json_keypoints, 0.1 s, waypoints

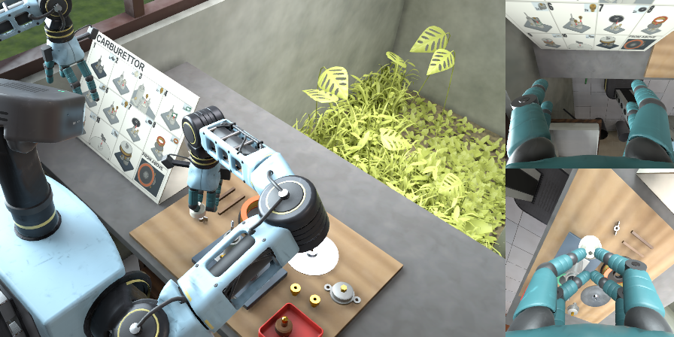R 412 20 156, 1 1 -100, 83 56 1, 9, tips 19 -12 131, 19 13 131, -19 7 128, -19 -6 129. L 371 432 274, 0 0 -100, 0 -100 0, 112, tips 19 66 131, 19 -66 131, -19 -66 131, -19 66 131. Base. Camera -143 -593 1054, 55 48 -69, 69 -73 4
{"right": {"points": [411.3, 18.4, 276.4, 400.2, 11.6, 156.2, 423.9, 27.6, 156.5], "thumb": [18.6, -11.6, 130.7], "index": [18.6, 13.3, 130.5], "middle": [-18.6, 7.2, 128.3], "ring": [-18.6, -6.2, 128.5]}, "left": {"points": [370.8, 432.7, 394.3, 370.6, 366.5, 274.5, 370.6, 498.2, 274.1], "thumb": [18.6, 66.1, 131.0], "index": [18.6, -66.1, 131.0], "middle": [-18.6, -66.1, 131.0], "ring": [-18.6, 66.1, 131.0]}, "base": [0.0, 0.0, 0.000]}

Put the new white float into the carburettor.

{"right": {"points": [419.2, -53.1, 327.6, 411.5, -58.7, 207.6, 428.0, -47.4, 207.7], "thumb": [18.6, -5.7, 128.6], "index": [18.6, 4.3, 127.3], "middle": [-18.6, 4.5, 127.0], "ring": [-18.6, -2.9, 127.2]}, "left": {"points": [370.9, 431.6, 394.6, 370.7, 365.7, 274.7, 370.7, 497.4, 274.6]}, "base": [0.2, -0.2, 0.000]}
